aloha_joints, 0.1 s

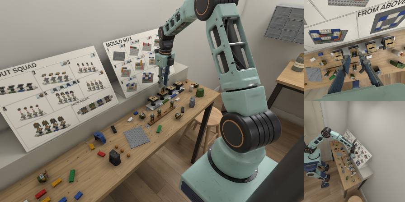R joints 21 38 1 86 0 57 -26, 554 -192 128, 0 1 -100, 11 -99 -1, 32. Torso joints 385. Base. Camera -35 394 635, 60 -51 -61, -64 -77 1
[0.363, 0.661, 0.010, 1.496, 0.002, 0.988, -0.461, 0.23, 0.385, 0.000, 0.000, 0.000]

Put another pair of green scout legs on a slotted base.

[0.336, 0.586, 0.013, 1.570, 0.001, 0.989, -0.432, 0.26, 0.385, 0.000, 0.000, 0.000]
